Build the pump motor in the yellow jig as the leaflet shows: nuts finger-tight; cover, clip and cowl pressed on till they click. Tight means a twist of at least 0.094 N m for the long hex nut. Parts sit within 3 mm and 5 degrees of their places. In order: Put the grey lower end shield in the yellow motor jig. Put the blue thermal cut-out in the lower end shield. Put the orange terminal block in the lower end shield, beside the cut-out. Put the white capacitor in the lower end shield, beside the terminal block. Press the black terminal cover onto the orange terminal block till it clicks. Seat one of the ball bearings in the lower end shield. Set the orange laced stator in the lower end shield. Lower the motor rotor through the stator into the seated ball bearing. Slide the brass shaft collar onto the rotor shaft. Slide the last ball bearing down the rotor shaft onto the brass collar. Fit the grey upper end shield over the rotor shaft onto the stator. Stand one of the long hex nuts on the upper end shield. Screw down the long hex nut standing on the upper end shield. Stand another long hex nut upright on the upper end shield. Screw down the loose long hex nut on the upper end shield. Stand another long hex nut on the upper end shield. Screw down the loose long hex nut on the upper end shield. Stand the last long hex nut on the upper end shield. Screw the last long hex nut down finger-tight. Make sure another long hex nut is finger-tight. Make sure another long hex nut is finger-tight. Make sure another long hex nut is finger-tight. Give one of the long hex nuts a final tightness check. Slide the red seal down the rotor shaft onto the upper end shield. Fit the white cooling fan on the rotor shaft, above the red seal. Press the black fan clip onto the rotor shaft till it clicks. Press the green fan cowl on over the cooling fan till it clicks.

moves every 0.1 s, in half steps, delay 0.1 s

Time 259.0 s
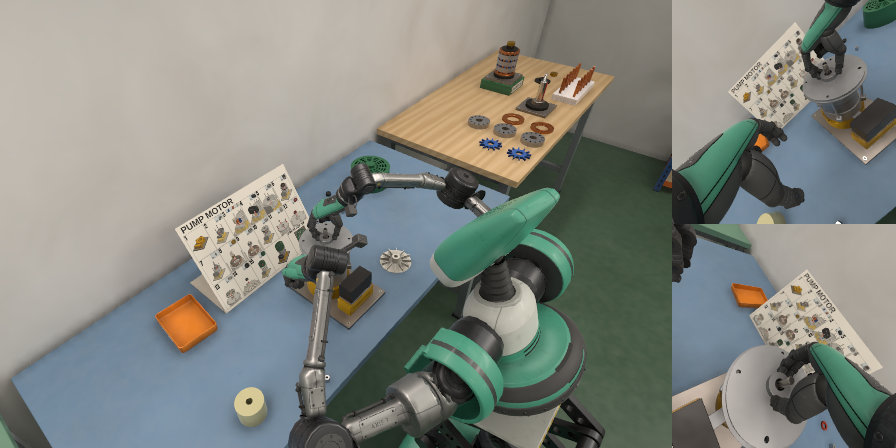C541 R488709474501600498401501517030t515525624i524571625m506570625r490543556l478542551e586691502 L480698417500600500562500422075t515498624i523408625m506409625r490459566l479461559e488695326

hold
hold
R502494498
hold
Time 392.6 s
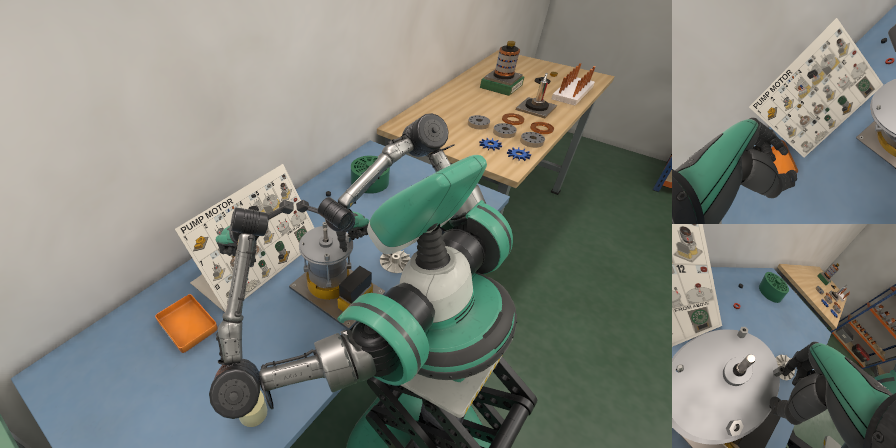C541 R504711468500600500544500590022t515522624i514575625m506544574r490540566l479540559e555643497 L440689436499600500563500422014t515473624i515432626m506456574r490460566l479460559e445699356

R487500492
R485500496i502492499
R484500501i501495500
R486500502
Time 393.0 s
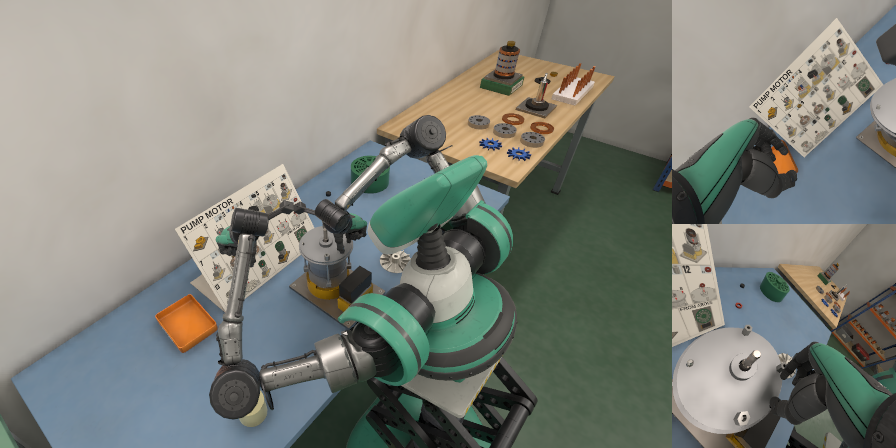C541 R502711467500600500544500590017t515522624i515565624m507544574r490540566l479540559e553643496 L440689436499600500563500422014t515473624i515432626m506456574r490460566l479460559e445699355

R489500506i500502501
R493500507i500503501
R493500509i500505500
R496500511i500506500
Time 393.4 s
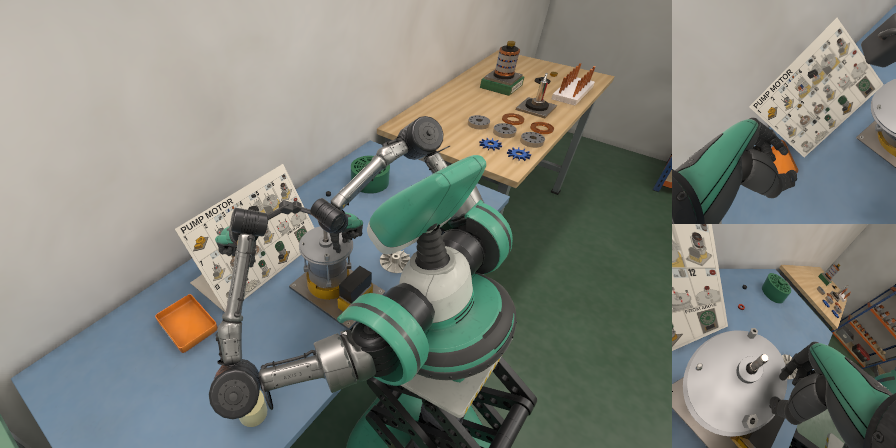C541 R499711468500600500544500590017t515523624i516565625m507544574r490540566l479540559e552644496 L440689436500600500563500422014t515473624i515432626m506456574r490460566l479460559e445699355

R500500512i499507500
R504500514i499507501
R508500511i499507501
R509500509i498507501
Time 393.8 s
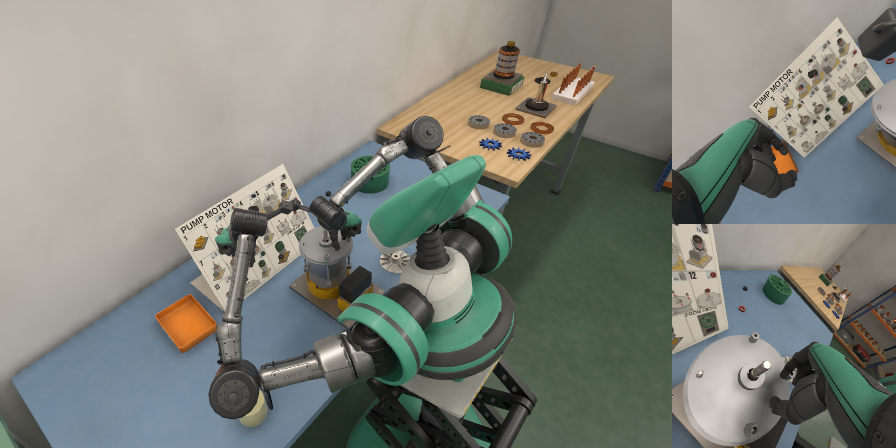C541 R499711470500600500544500590019t515523624i516569625m507544574r490540566l479540559e553644497 L439689436500600500563500422014t515473624i515432626m506456574r490460566l479460559e445699355

R511500508i498506501e512494502
R513500506
R516498501
R516498497
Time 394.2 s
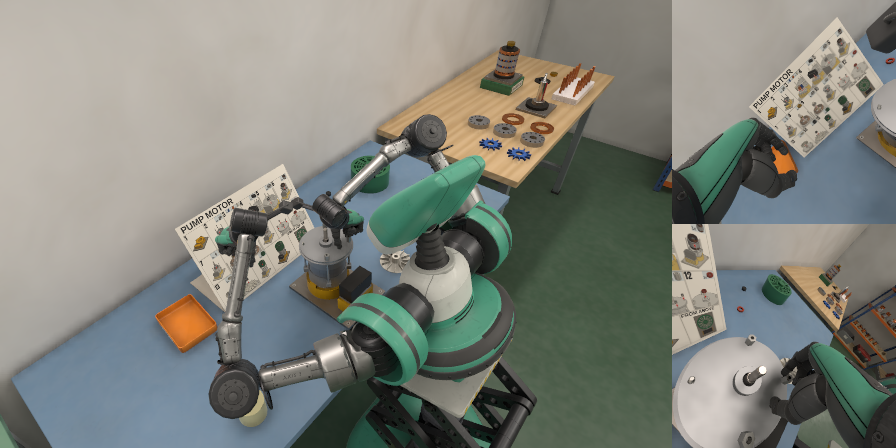C541 R500711472500600500544500590022t515523624i515575626m506544574r490540566l479540559e555644498 L439689436500600500563500422014t515473624i515432626m506456574r490460566l479460559e445699356

R514498496i499499499
R511500492i500497499
R509500491i501496499
R505500491i501495500
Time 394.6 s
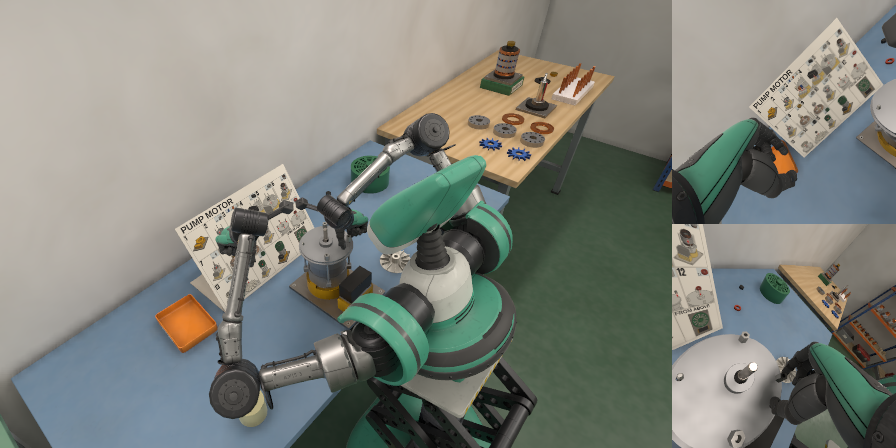C541 R503711471500600500544500590022t515522624i514576625m506544574r490540566l479540559e556643498 L440689436500600500563500422014t515473624i515432626m506456574r490460566l479460559e445699356

R502500489
R500498486i501493500
R497498484
R492498487i501493499
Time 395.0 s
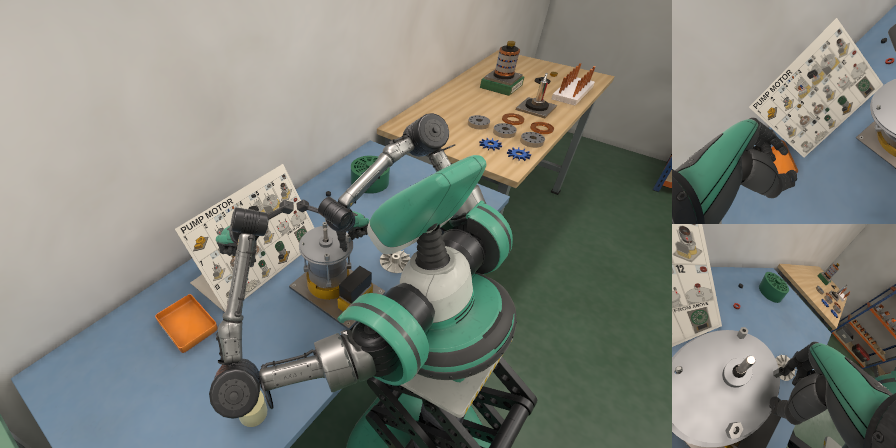C541 R504711469500600500544500590022t515522624i514575626m507544574r490540566l479540559e556643497 L440689436499600500563500422014t515473624i515432626m506456574r490460566l479460559e445699356

R488500490i501492499
R487500492
R485500496i502492499
R486500500
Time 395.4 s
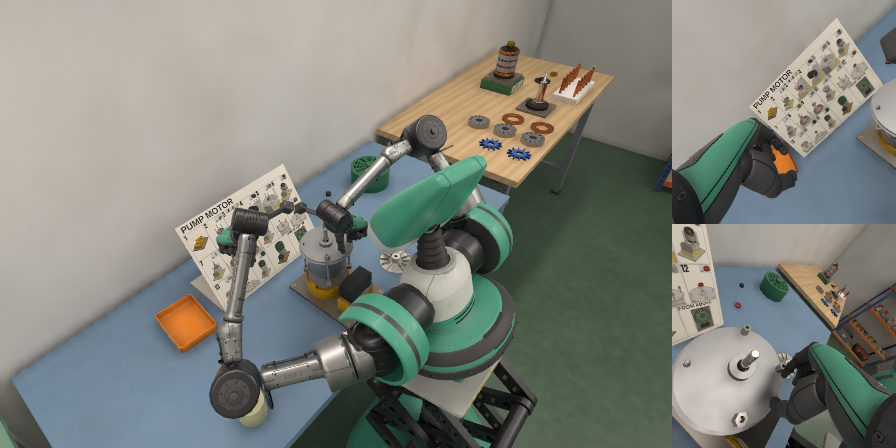C541 R502711467500600500544500590019t515522624i515569625m507544574r490540566l479540559e554643496 L440689436499600500563500422014t515473624i515432626m506456574r490460566l479460559e445699356

R486500504
R489500506i500502500
R491500508i500503500
R493500509i500505500
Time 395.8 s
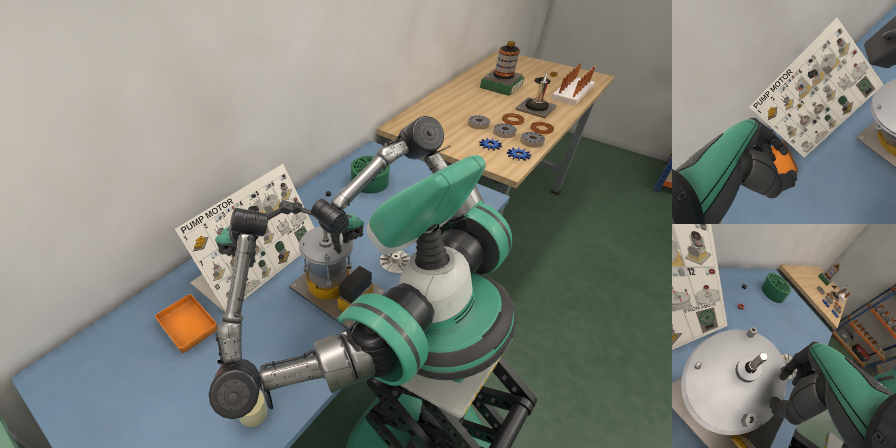C541 R500711467500600500544500590017t515522624i516565624m507544574r490540566l479540559e553643495 L440689436500600500563500422014t515473624i515432626m506456574r490460566l479460559e445699356

R496500511i499506501
R500500512i499506501
R504502514i499506501
R508500511i499506501
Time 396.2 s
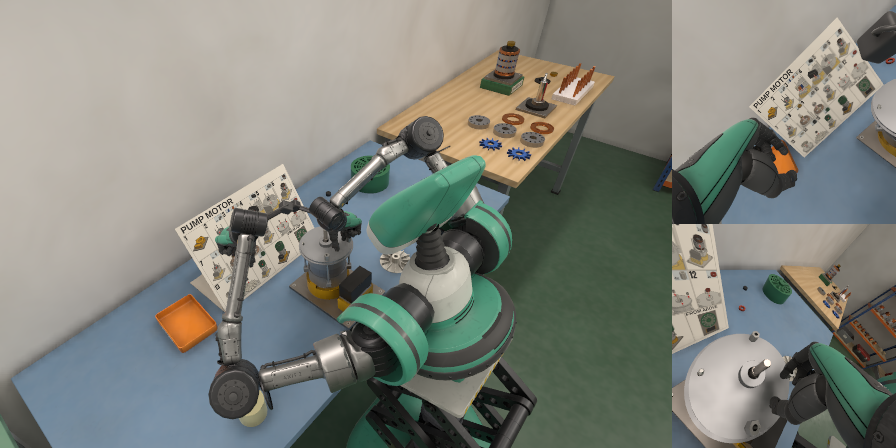C541 R498711470500600500544500590018t515523624i516568625m506544574r490540566l479540559e553644496 L439689436500600500563500422014t515473624i515432626m506456574r490460566l479460559e445699356

R509500509i498507501
R511500508i498506501
R515500506i498506501
R516498501i498506501
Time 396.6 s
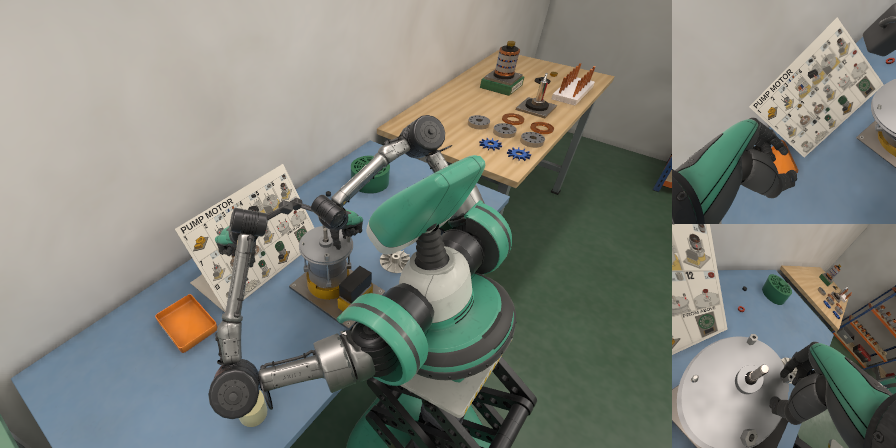C541 R500711472500600500544500590020t515523624i516571625m506544574r490540566l479540559e554644498 L439689436500600500563500422014t515473624i515432626m506456574r490460566l479460559e445699356

R516498499
R514498496i499500500
R511500492i500497499
R509500491i501496499
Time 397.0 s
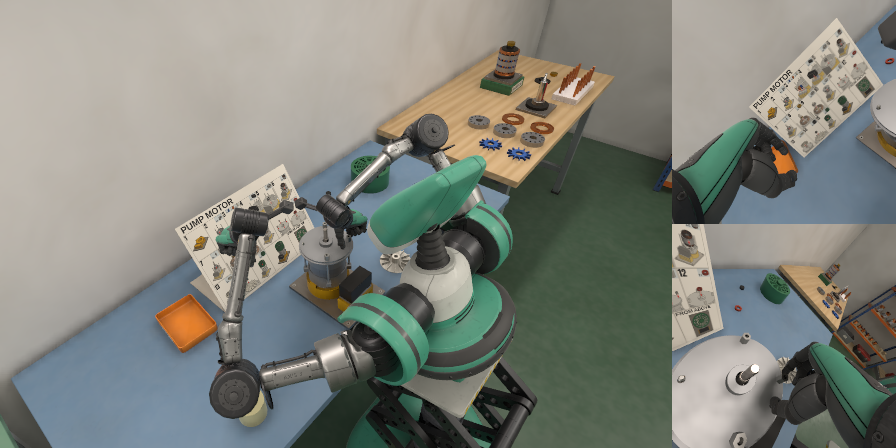C541 R503711471500600500544500590022t515523624i514576626m507544574r490540566l479540559e556644499 L440689436500600500563500422014t515473624i515432626m506456574r490460566l479460559e445699356

R506500489i501496499
R502498488i501495499
R500500486
R498500486i501493499
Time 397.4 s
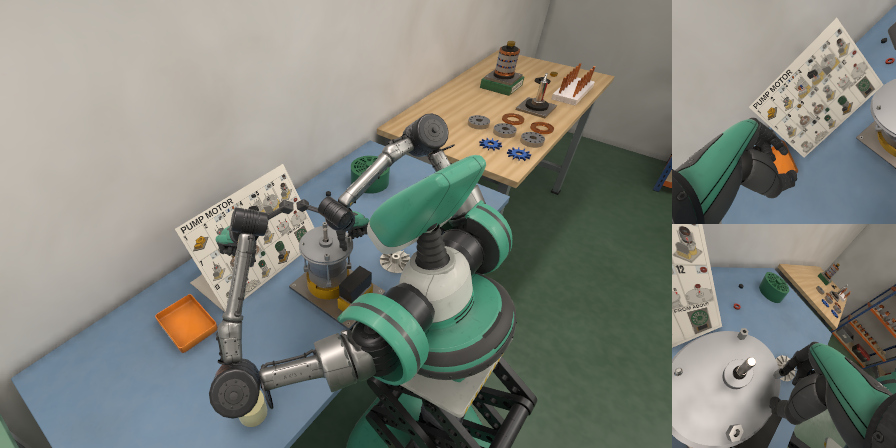C541 R504711470500600500544500590022t515522624i515576625m506544574r490540566l479540559e556643498 L440689436500600500563500422014t515473624i515432626m506456574r490460566l479460559e445699356

R494500489i501492499
R490498489i501492499e492494487
R487498492i501491500
R483498495
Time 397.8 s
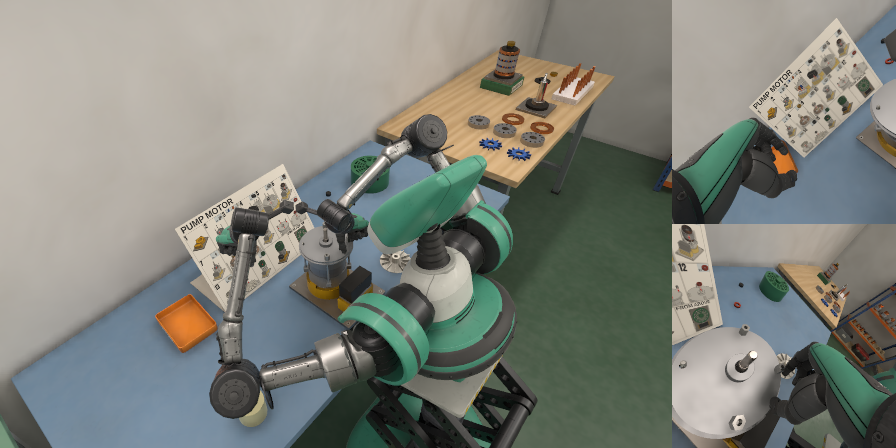C541 R503711467500600500544500590021t515522624i514573625m507544574r490540566l479540559e554643496 L440689436499600500563500422014t515473624i515432626m506456574r490460566l479460559e445699356

R484502501i502493500
R485502505
R489502508i501501500
R493500509i500503500
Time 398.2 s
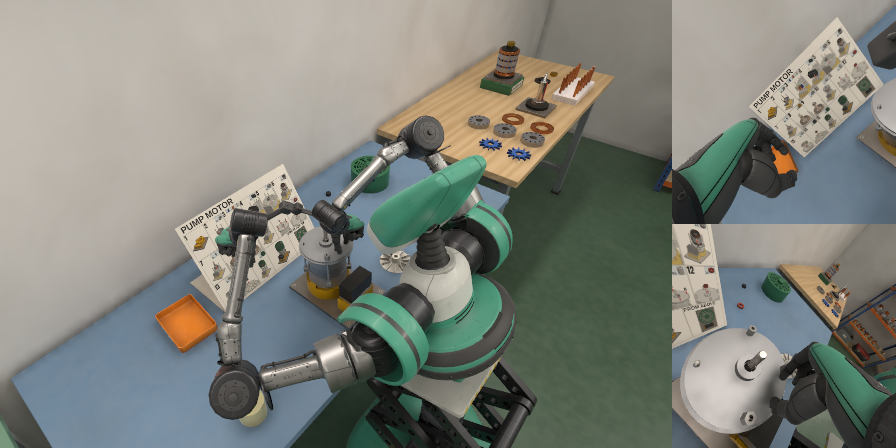C541 R500711467501600500544500590017t515522624i516565625m507544574r490540566l479540559e553643495 L439689436500600500563500422014t515473624i515432626m506456574r490460566l479460559e445699355

R493498509i500505500
R496498511i499506501
R500500512i499507501
R504500512i498506501
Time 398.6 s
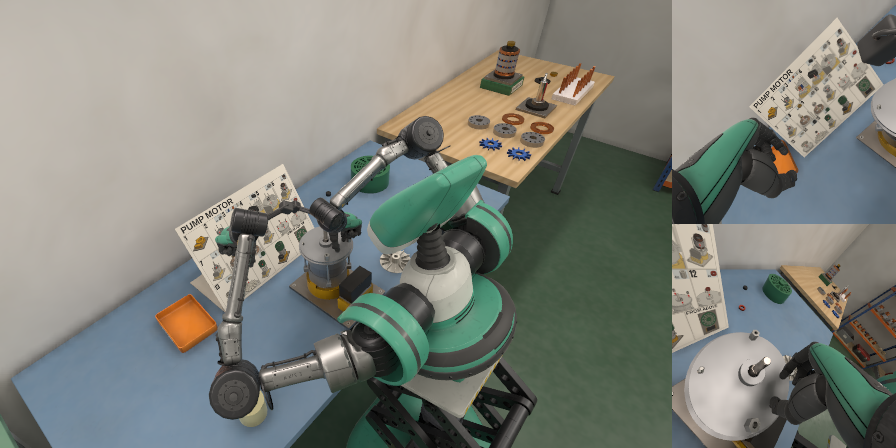C541 R499711469500600500544500590018t515523624i516567625m507544574r490540566l479540559e552644496 L439689436500600500563500422014t515473624i515432626m506456574r490460566l479460559e445699355

R506500511i498506500
R510500511i498507500
R513500508i498507500
R515500506i498507501
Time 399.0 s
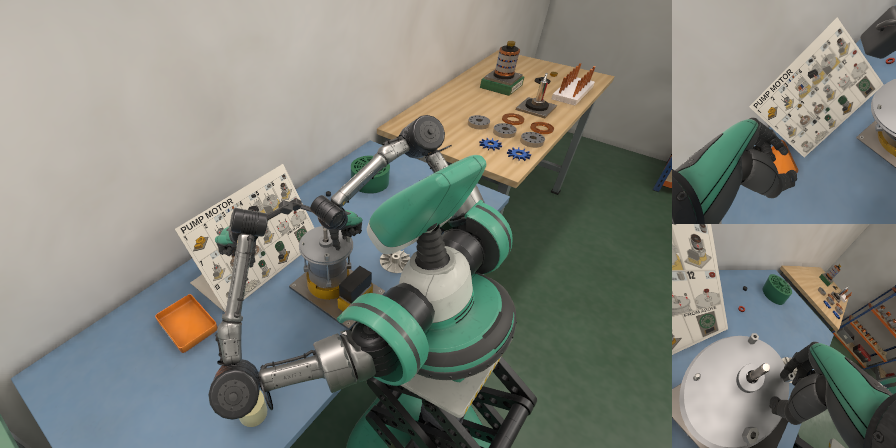C541 R499711471500600500544500590019t515523624i516569625m507544574r490540566l479540559e554644497 L439689436500600500563500422014t515473624i515432626m506456574r490460566l479460559e445699355

R516500501i498506501
R518498499
R514498496i499500500
R509500492i500497500
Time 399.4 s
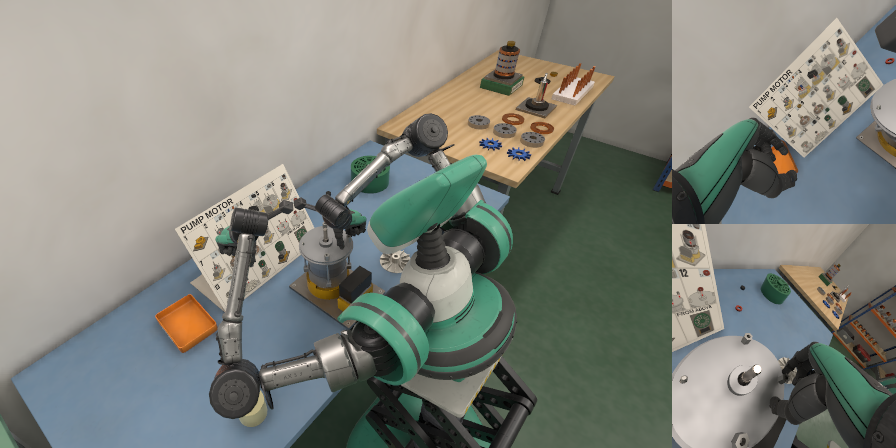C541 R502711472500600500544500590022t515523624i514576626m507544574r490540566l479540559e556644498 L440689436500600500563500422014t515473624i515432626m506456574r490460566l479460559e445699355

R507500491i501496500
R506500489i501495499
R504500487
R502500486i501494499
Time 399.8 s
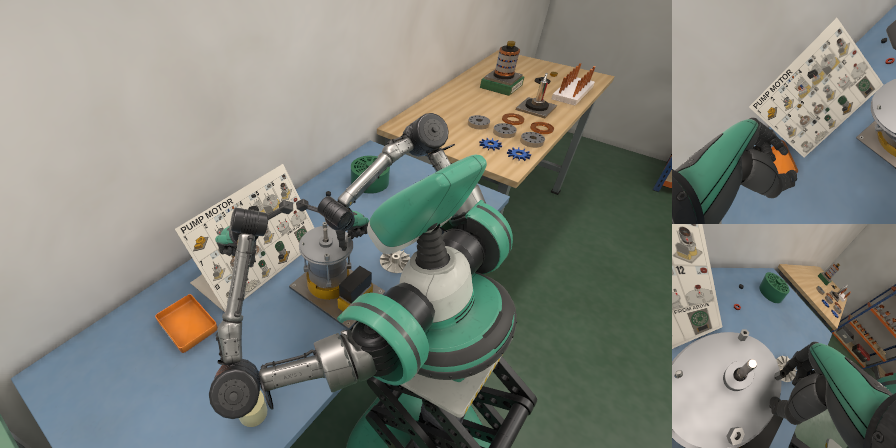C541 R504711470500600500544500590022t515522624i515575626m507544574r490540566l479540559e556643498 L440689436500600500563500422014t515473624i515432626m506456574r490460566l479460559e445699355

R498498486i501493499
R492498489i501492499
R488500490
R487500492i502492499
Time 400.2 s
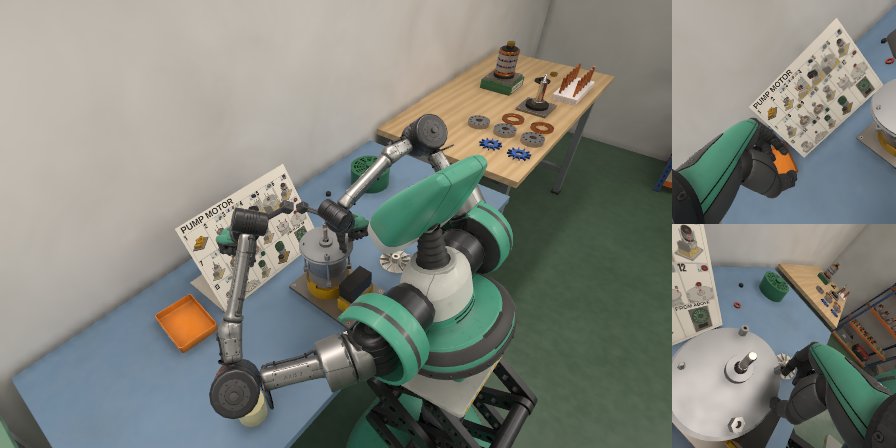C541 R503711468501600500544500590022t515522624i514575625m507544574r490540566l479540559e555643497 L440689436499600500563500422014t515473624i515432626m506456574r490460566l479460559e445699355

R485500494i502491499
R484500501
R485500505i501497500
R489500506
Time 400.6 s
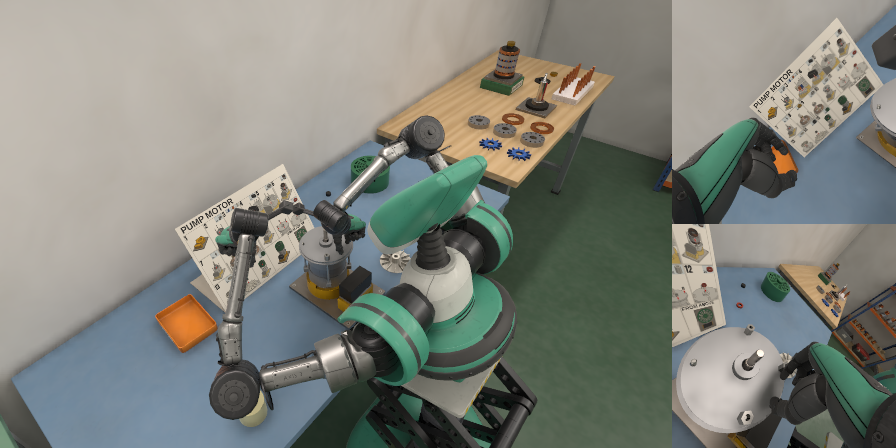C541 R501711467500600500544500590017t515522624i516565624m507544574r490540566l479540559e553643496 L440689436500600500563500422014t515473624i515432626m506456574r490460566l479460559e445699355

R493500507i500502501
R493500509i500504501
R496500511i500506501
R500500512i499506501
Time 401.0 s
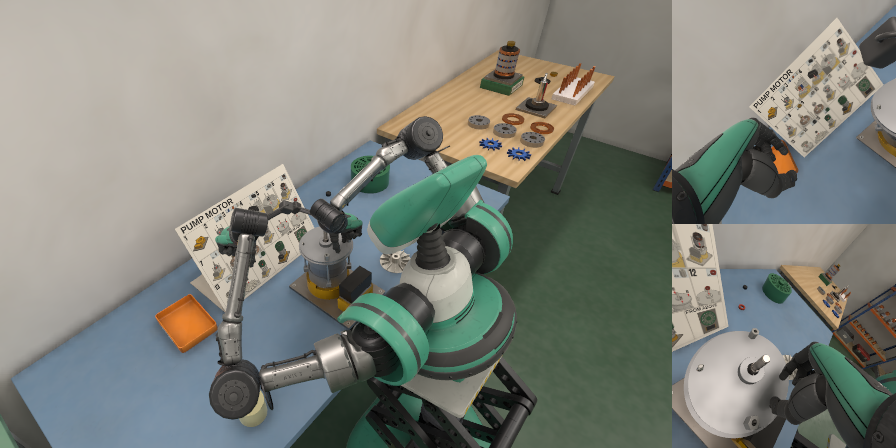C541 R499711468500600500544500590017t515523624i516565625m507544574r490540566l479540559e552644496 L440689436500600500563500422014t515473624i515432626m506456574r490460566l479460559e445699355

R502500514i499507501
R506500511e511496502
R509500509i498507501
R511500508
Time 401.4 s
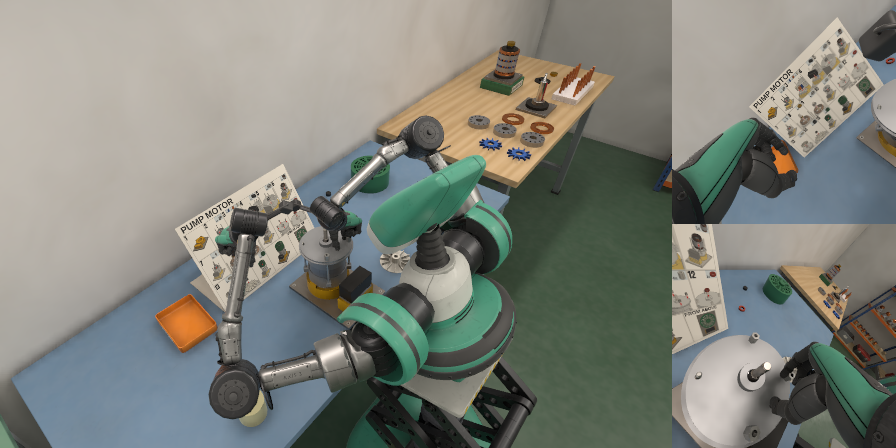C541 R499712471500600500544500590019t515523624i516570625m506544574r490540566l479540559e553644497 L439689436500600500563500422014t515473624i515432626m506456574r490460566l479460559e445699355

R513498506
R516500501i498504500
R518500499
R514498498
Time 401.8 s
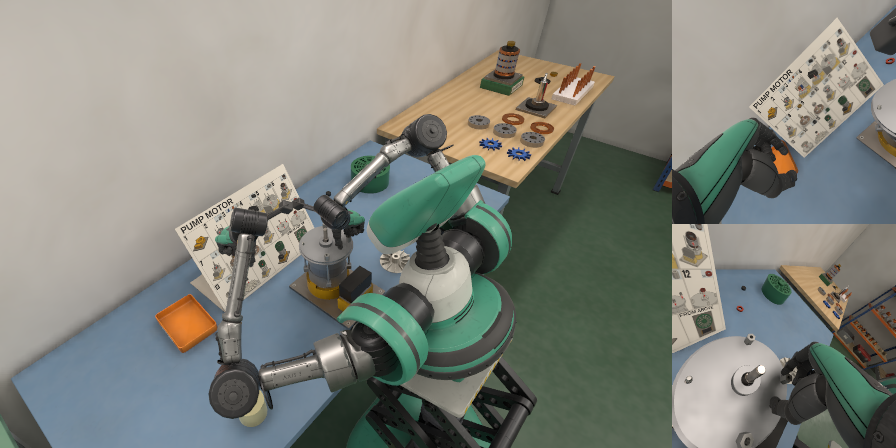C541 R501712472500600500544500590022t515523624i515575626m506544574r490540566l479540559e555644498 L439689436500600500563500422014t515473624i515432626m506456574r490460566l479460559e445699356

Ri499498499
Ri500497499
Ri501496500
Ri501496500
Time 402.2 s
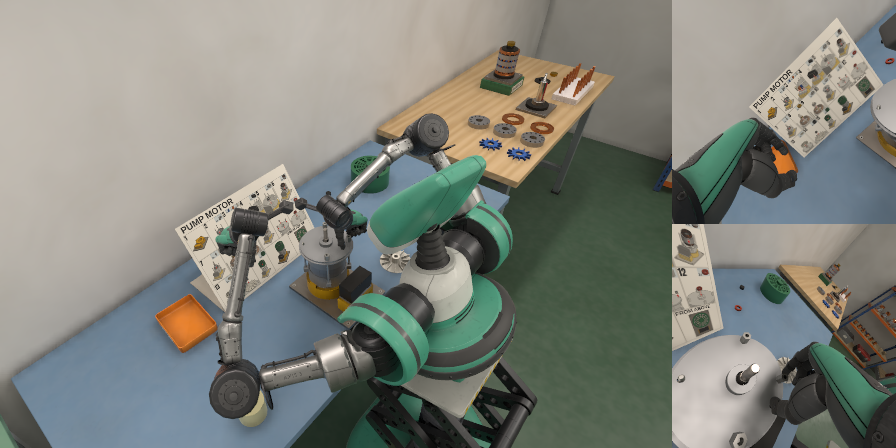C541 R502711472500600500544500590022t515522624i514575625m507544574r490540566l479540559e556643498 L440689436500600500563500422014t515473624i515432626m506456574r490460566l479460559e445699356

Ri501495500
hold
Ri501495499
Ri501494499
R498500498
R497498496i501494499
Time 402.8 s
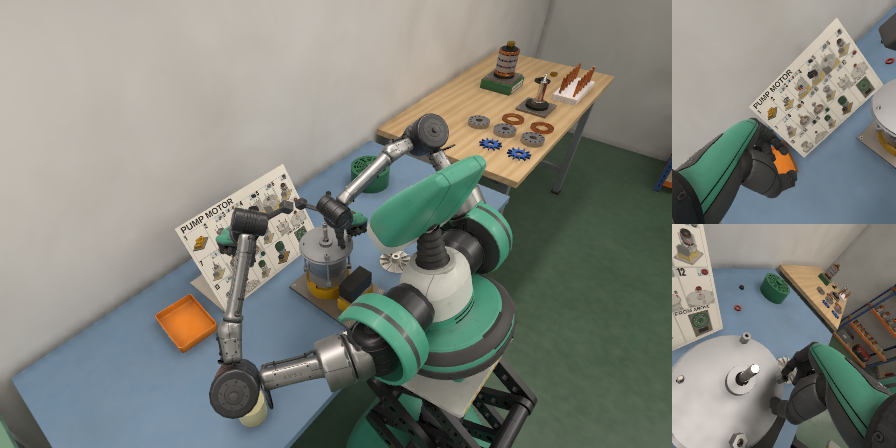C541 R503711472500600500544500590021t515522624i515574625m507544574r490540566l479540559e556643498 L440689436500600500563500422014t515473624i515432626m506456574r490460566l479460559e445699356

R499498494i501493499
R503498491
R506500489i501492499
R506498487i501491499
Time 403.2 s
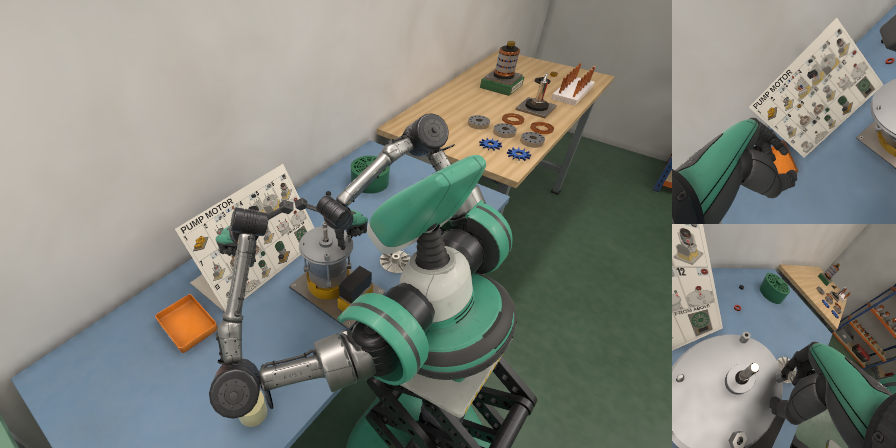C541 R503711471500600500544500590022t515522624i515574626m507544574r490540566l479540559e556643498 L440689436500600500563500422014t515473624i515432626m506456574r490460566l479460559e445699356

R501498484
R499498484i501490499
R495500485i501489498
R492500487i502488498
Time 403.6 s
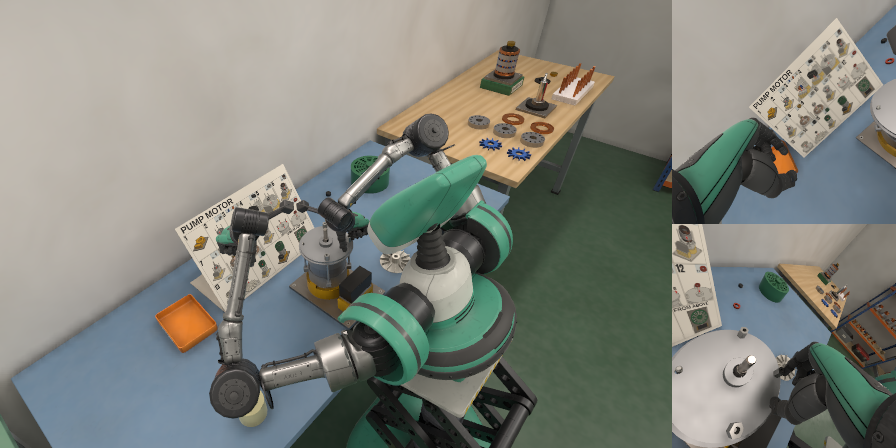C541 R504711469501600500544500590021t515522624i514574626m507544574r490540566l479540559e555643497 L440689436499600500563500422014t515473624i515432626m506456574r490460566l479460559e445699356

R488500488
R485498492
R485500496i501498500
R488500500i499505501
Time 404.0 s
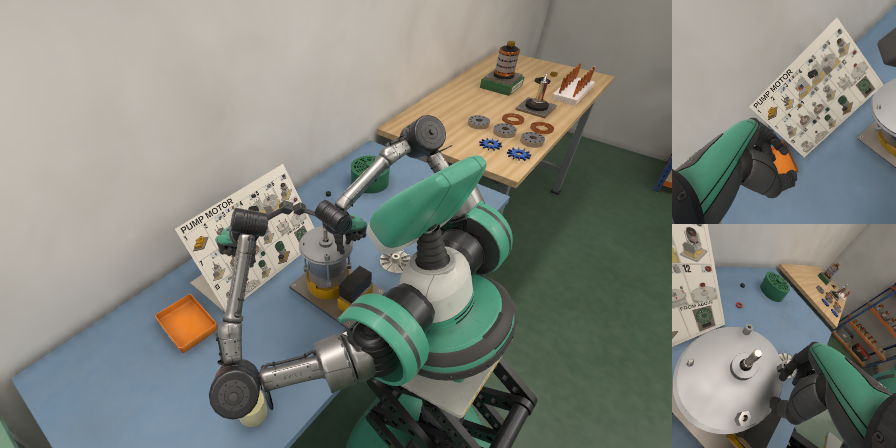C541 R501711467500600500544500590016t515522624i516563624m507544574r490540566l479540559e553643496 L440689436500600500563500422014t515473624i515432626m506456574r490460566l479460559e445699356

R490500502i499507501
R492500503i499507501
R493500507i499506501
R492500511i499507501
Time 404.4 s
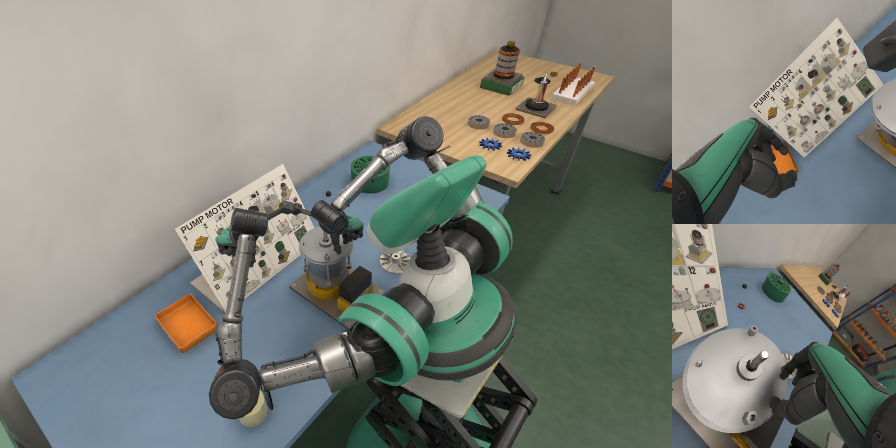C541 R499711467500600500544500590018t515523624i516567625m506544574r490540566l479540559e552644495 L440689436499600500563500422014t515473624i515432626m506456574r490460566l479460559e445699356

R494500515i499507501
R500500514i499508501
R504500514
R508500511i499505500
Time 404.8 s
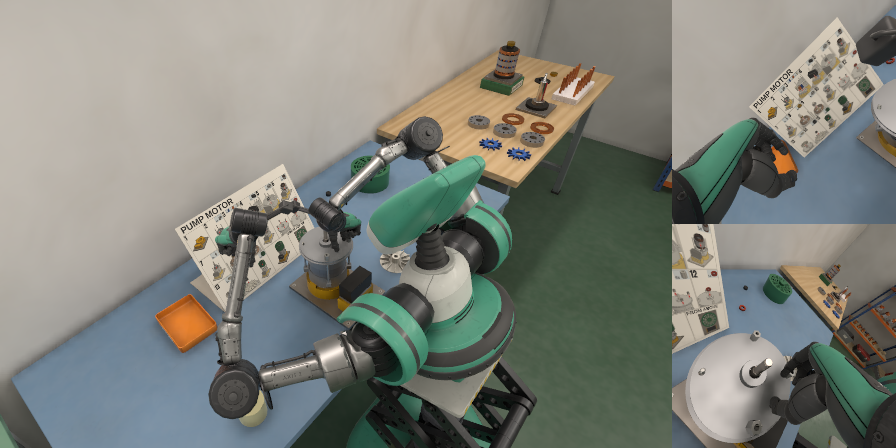C541 R498711469500600500544500590020t515523624i515571625m506544574r490540566l479540559e552644496 L439689436500600500563500422014t515473624i515432626m506456574r490460566l479460559e445699356

R509500509
R511500508
R513498506
R516498501
